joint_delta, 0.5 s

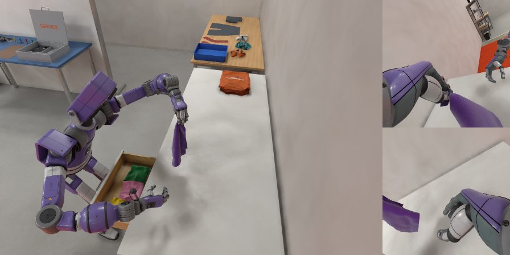R joints 97 64 -74 96 -51 36 -151, 555 -141 971, -19 91 -37, 97 11 -22, 38, tips 15 20 124, 21 73 125, 4 74 125, -13 74 122. L joints 133 48 -68 87 105 -65 -7, 586 125 1206, 22 -27 -94, -60 72 -35, 0, tips 14 -43 125, 22 -50 126, 7 -54 127, -12 -47 122. Torso joints 375. Base. Camera 869 -733 1956, -19 73 -66, 96 27 2

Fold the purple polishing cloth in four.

R500500500500500500500501t500500500i500500500m500500500r500500500 L461454551385612418293500t506463479i496523488m498515492r500500500 B500500500
